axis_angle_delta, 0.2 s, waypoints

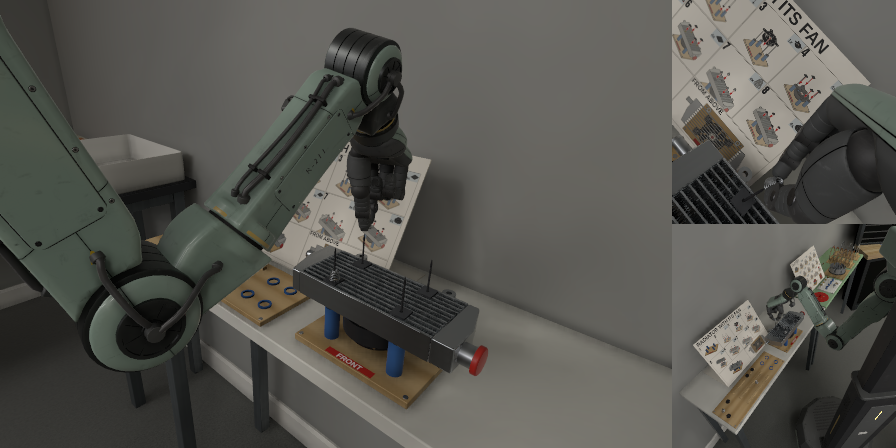R 402 401 194, 0 0 -100, 33 95 0, 0, tips 20 43 148, 22 69 150, 8 53 81, -14 50 72. Base. Camera 384 -228 445, -5 92 -39, 100 7 4

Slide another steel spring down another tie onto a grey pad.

position: -0.2 0.1 -0.8; thumb: 0.1 0.6 -0.2; index: 0.1 -0.6 -0.2; middle: 0.0 0.0 0.0; ring: 0.0 0.0 0.0
base: 0.0 0.0 0.0
